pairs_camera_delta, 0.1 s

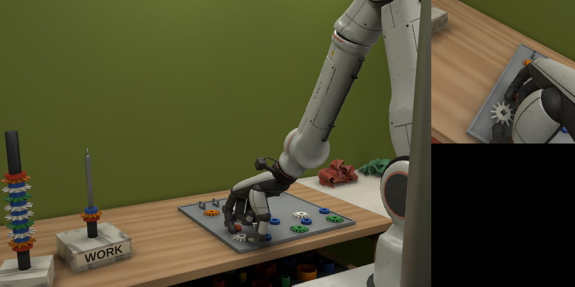R 63 238 1083, -20 98 4, -55 -15 82, 31, tips 23 30 157, 23 103 159, 9 62 105, -14 57 94, -31 56 85. Base. Camera 448, -1 -98 -19

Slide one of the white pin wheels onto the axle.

position x=+1 y=+4 z=+1 grip=-6 thumb thumb_x=+1 thumb_y=+6 thumb_z=-2 index index_x=+1 index_y=-5 index_z=-2 middle middle_x=+0 middle_y=+0 middle_z=+0 ring ring_x=+0 ring_y=+0 ring_z=+0 little little_x=+0 little_y=+0 little_z=+0 | base forward=+0 left=+0 turn_left=+0.0
